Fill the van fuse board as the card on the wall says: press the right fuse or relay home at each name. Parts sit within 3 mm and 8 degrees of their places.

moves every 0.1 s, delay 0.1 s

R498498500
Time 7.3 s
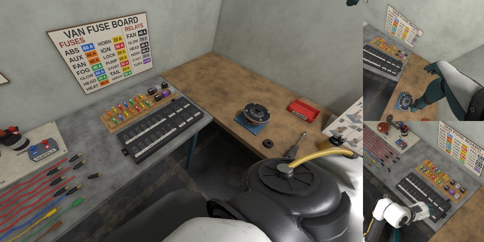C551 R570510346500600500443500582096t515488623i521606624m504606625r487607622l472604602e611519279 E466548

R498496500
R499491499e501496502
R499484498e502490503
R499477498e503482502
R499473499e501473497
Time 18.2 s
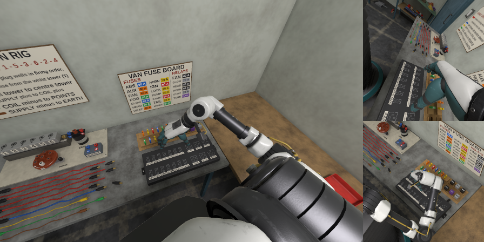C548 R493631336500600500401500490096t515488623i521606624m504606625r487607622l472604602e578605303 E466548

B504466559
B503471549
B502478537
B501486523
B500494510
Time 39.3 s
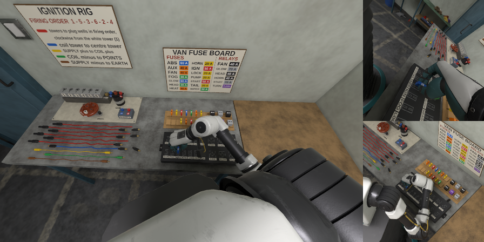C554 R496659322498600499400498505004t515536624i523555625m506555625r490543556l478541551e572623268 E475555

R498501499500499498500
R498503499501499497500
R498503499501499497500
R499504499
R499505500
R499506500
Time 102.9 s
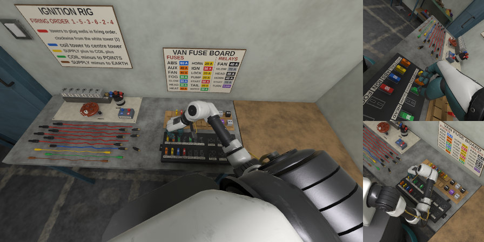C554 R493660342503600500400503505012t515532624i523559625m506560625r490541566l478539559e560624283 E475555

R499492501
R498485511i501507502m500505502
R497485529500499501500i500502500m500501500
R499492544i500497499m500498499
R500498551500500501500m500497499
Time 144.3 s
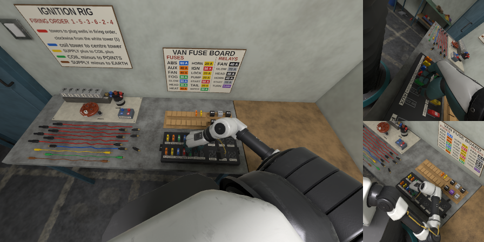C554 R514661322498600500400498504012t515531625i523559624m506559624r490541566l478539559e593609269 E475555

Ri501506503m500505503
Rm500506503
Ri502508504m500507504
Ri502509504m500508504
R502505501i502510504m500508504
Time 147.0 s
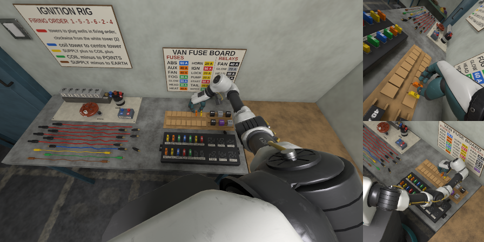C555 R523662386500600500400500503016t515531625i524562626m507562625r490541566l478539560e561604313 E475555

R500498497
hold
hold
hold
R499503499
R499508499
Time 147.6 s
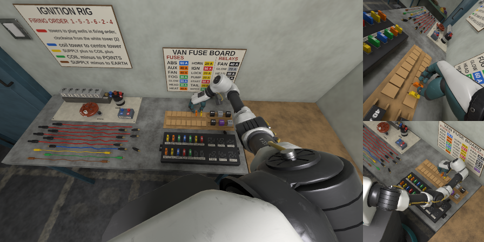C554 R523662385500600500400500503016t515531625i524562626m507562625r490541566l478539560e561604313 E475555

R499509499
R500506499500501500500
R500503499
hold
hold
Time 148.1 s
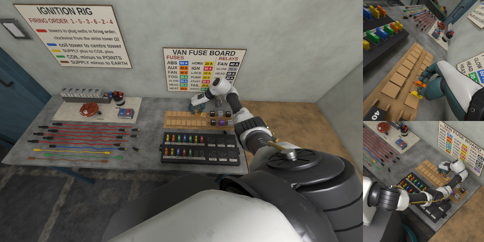C555 R523667386500600500400500504016t515531625i524562626m507562625r490541566l478539560e560604313 E475555

hold
Rt500505500i500494500m500495500
hold
Rt500505500i500493500m500494500
Rt500505500i500493500m500494500
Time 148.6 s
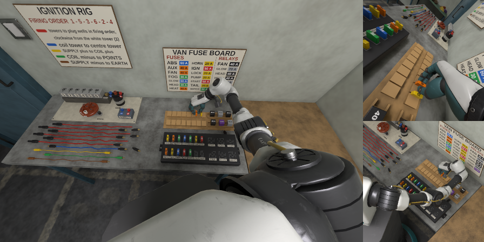C555 R523667386500600500400500504008t515535625i524557626m507558626r490541566l478539560e560604313 E475555

Rt500502499i499497499m500499499
Rt501510496i498495497m499497497r500500499l501500499
Rt502518493i498492495m499493496r500500497l501500497
Rt502522492i498490495m499491496
R499493499t502520492i498489495r500500497l501500497
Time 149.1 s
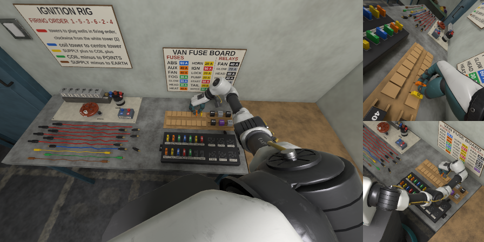C555 R523667386500600500400500504004t515537624i524556626m506556625r490541564l479539558e560604313 E475555

R499485498t502519493r500500497
R500474495l501501498
R500463489r500500497l500500498
R501466476
R502478459r500501497l500500498
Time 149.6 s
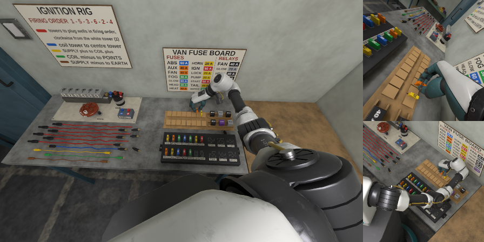C555 R523655383500600500400500504004t515537624i525555626m506556625r490540560l479540554e567605309 E475555

R503491446
R502497441499500501500
R502499441t503519493r500501498l500501499
R502499443
R502499443499500501500
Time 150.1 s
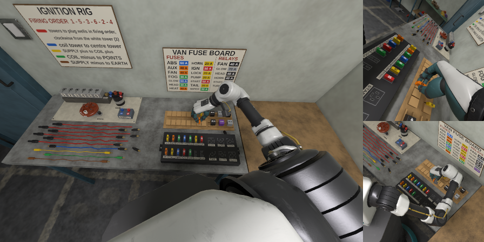C554 R524652359500600500400500504004t515537624i525555626m506556625r490542557l479540552e584607293 E475555

R502499443r499501499l500501499
R502499444
R502499446499500501500
R501503454
R501511468
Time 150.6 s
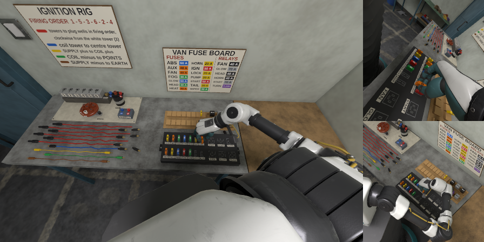C554 R526652327498600500400498505004t515537624i525555626m506556625r490543556l478542551e607590277 E475555

R500515482500500501500
R499514493
R498509499
hold
hold
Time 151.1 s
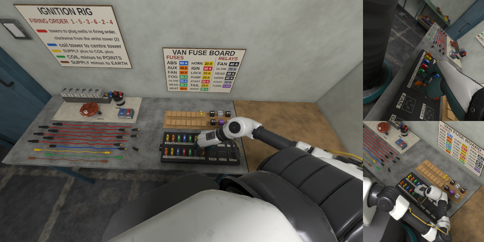C554 R526659321497600500400497505004t515537624i525555626m506556625r490543556l478542551e606593272 E475555

R499499500
hold
hold
R498500501500502498500
R498502501501504497500i497488495
R498503501
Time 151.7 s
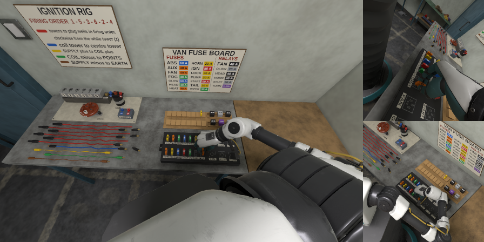C554 R526659321499600500400499507004t515537624i525555626m506556625r490543556l478542551e606593272 E475555

R498504500
R498505500
R499506500
R500507500
R500508500
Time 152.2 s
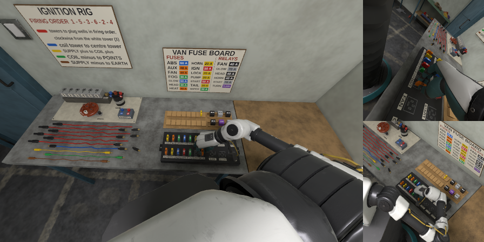C554 R526661321499600501400499508003t515537624i525555625m506556625r490543556l478542551e605595271 E475555

hold
hold
hold
hold
R500500500t502510497i498494498m500496498
R499499500t501500500i500499500m500499500
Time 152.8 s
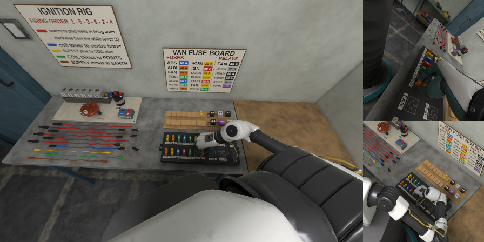C554 R526663321500600501400500508004t515537624i525555625m506556625r490543556l478542551e604597270 E475555

Rt500498500i500502500m500502500
R499499499t500496500i500504500m500504500
Ri500504500m500505500
R499497500i500503500m500503500
R499490500500499500500i500503500r500499502l500499501
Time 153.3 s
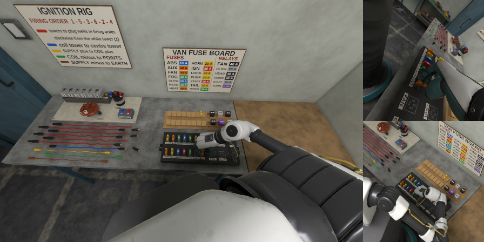C554 R526662321500600501400500508013t515532625i525559626m506561625r490543556l478542551e604596270 E475555

R499483500500498500500i499502500r500498506l501498505
R504484500500498499500r500499504l501499504
R510491500499498500500m500501500r501498504
R509498499499498500500r500499505l501498503
R505503500l501498503
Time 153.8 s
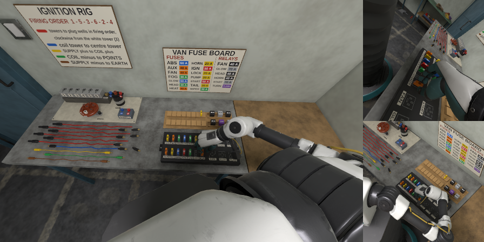C554 R528657320500600500400500505015t515532624i524561626m506561625r490541561l478540555e609588274 E475555

R501506500r500501503
R499508500l500500501
R498508500r500500501l500501501
R500511500i500502500
R501513501l500501501
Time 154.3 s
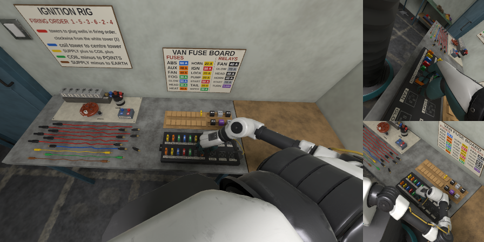C554 R530660321499600500400499504013t515532624i524559625m506560624r490540566l479539559e608591272 E475555

R501513501i500504501m500502502l500500501
Rm500503502
Ri501507503m500505503
R503511501i501508504m501506504
Ri501509504m501507504
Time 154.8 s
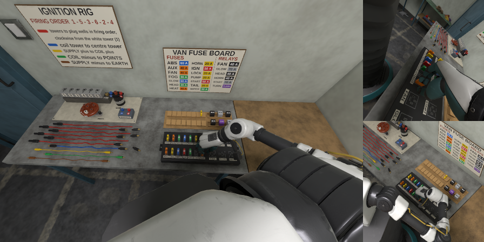C554 R529661321498600500400498504010t515532625i523557623m506558624r490540566l478539560e607592272 E475555

Ri502511504m501508504
R502504501i502512504m501509504
R500489502i502513504m501510504
R498483513i502512503
R496485533i500501500m500501500
R498493550i499494498m499496498
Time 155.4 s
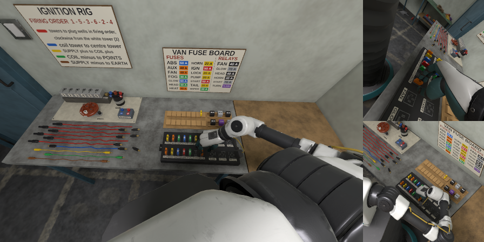C554 R529656324500600500400500504022t515532624i525569628m507568628r490540566l479539560e607591276 E475555

R500498557i499493498m499495498
R500500558
R500501559m500498499
R500501559
R500500558
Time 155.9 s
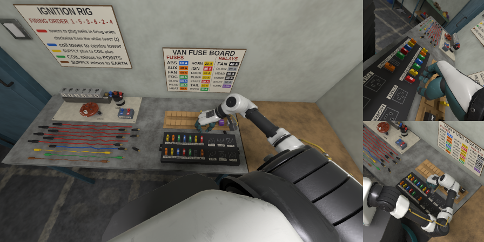C554 R530656354500600499400500504016t515532625i524562626m506562625r490540566l479539560e587606290 E475555

R500500557
R500500554
R500502547501499499500
R501506537
R501509524
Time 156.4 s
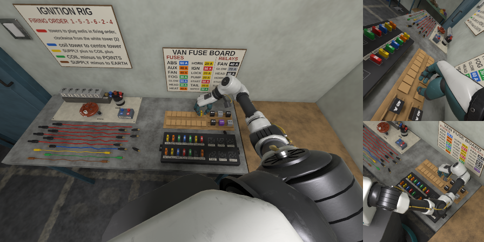C555 R530658381500600499400500503015t515532625i524562626m506562625r490540566l479539560e568604310 E475555

R500510510
R500508500
hold
hold
hold
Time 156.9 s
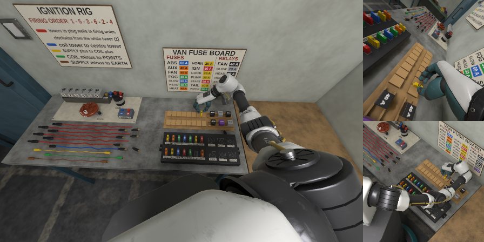C554 R530662385500600500400500503015t515532625i524562626m506562625r490540566l479539560e565603313 E475555

hold
R500504499
R500508499500501500500
R499509499
R499507499
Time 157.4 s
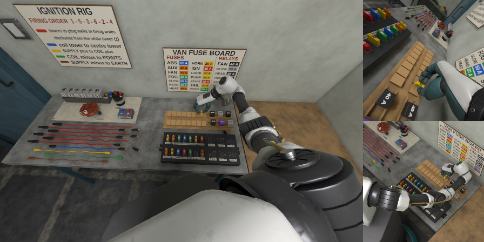C555 R531665385500600499400500504015t515532625i524562626m506562625r490540566l479539560e564603313 E475555

hold
hold
hold
Rt500505500i500494500m500496500
hold
Rt500505500i500494500m500495500
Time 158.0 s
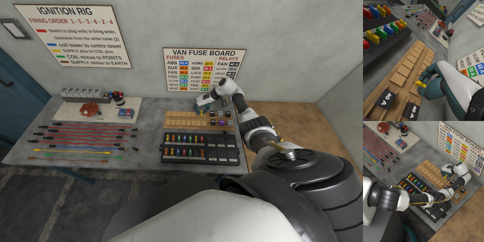C555 R530667385500600500400500504011t515534625i524559626m506560625r490540566l479539560e563603313 E475555

Rt500505500i500494500m500495500
Rt500501499i500498499m501500500
R500499499t500509497i499495498m500498498r500500499l500500499
Rt501517494i498493497m499494497r500500497l501500497
Rt502521492i497490496m499491496
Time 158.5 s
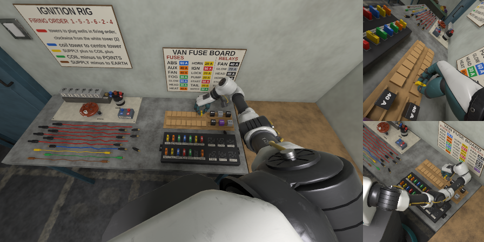C554 R531667385500600499400500504005t515537624i525556626m507557625r490540565l478539559e563603313 E475555

R500493498i497489496r500500497l501501497
R500485498i497488495r500500497l501501497
R499474495m499491496r500500497
R498464489r500500497l500500498
R496466476
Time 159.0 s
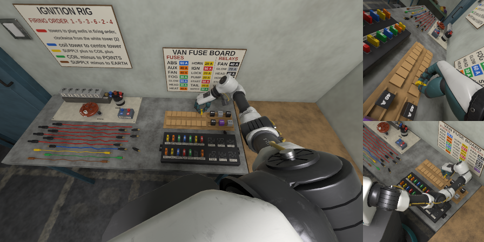C555 R531660384500600500400501504004t515538624i523556626m506557625r490540560l479540554e568603310 E475555

R493479459r500501497l500500498
R490492447500500501500
R489497442
R489498442i498489496r500501499l500501499
R488499443499500501500
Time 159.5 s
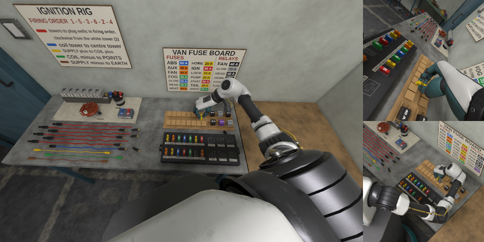C554 R526652362500600501400500504004t515538624i523556626m506557625r490541557l479540552e585606292 E475555

R488499444499501502500
R489499445r499501499l500501499
R490499445
R490499447499500501500
R491504455
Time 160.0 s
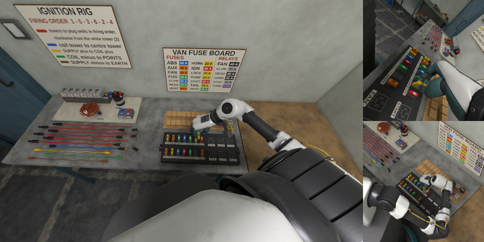C554 R521652333499600500400499505004t515538624i524556626m506557625r490542556l478542551e599600277 E475555

R493511468
R495515481
R496514492
R498509499
R499503501
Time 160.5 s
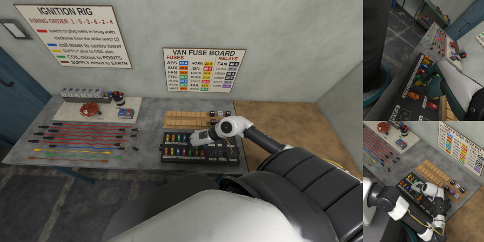C554 R519658321498600500400498506004t515538624i524556626m506557625r490542556l478542551e599603270 E475555

R499500500
hold
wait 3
R498499501
R498499502
hold
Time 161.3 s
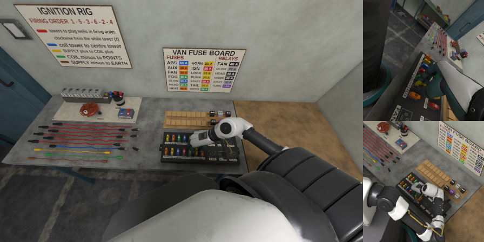C554 R519659321498600499400498505004t515538624i524556626m506557625r490542556l478542551e599603270 E475555

hold
hold
R499501500500501500500
R499502500500502499500
R499503500
R499503500
